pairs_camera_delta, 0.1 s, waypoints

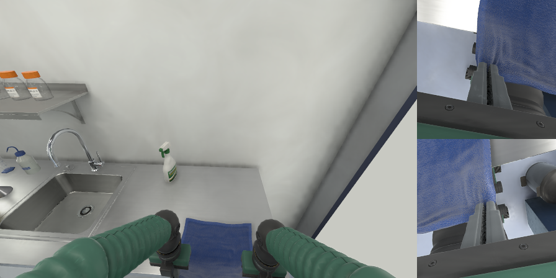R 149 455 503, -1 87 49, 100 5 -7, 3. L -110 442 523, -1 87 49, 100 5 -8, 3. Base. Camera 1689, 0 -84 -54

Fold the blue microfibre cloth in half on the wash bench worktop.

R: position x=+0 y=+1 z=-1 rotation rx=+0.2 ry=+0.1 rz=+0.0 grip=+1 | L: position x=+0 y=+1 z=-1 rotation rx=+0.2 ry=-0.1 rz=-0.2 grip=+1 | base forward=+1 left=+0 turn_left=+0.0
